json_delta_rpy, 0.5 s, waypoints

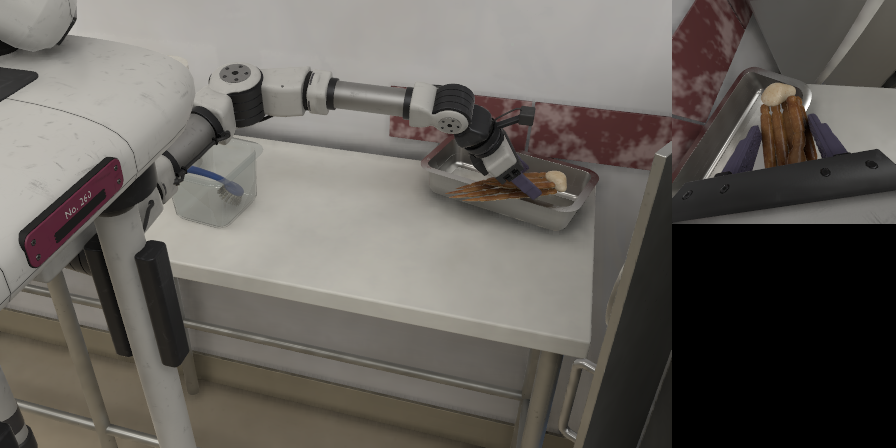R 728 -563 109, 35 -60 -72, -91 -39 -12, 64. Camera -411 -574 788, 77 26 -58, 30 -95 -2

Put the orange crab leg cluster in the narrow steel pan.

{"arm": {"position": {"x": 90.7, "y": 10.6, "z": -0.9}, "rotation": {"roll": 1.7, "pitch": -1.0, "yaw": -34.7}, "grip": 0.54}}
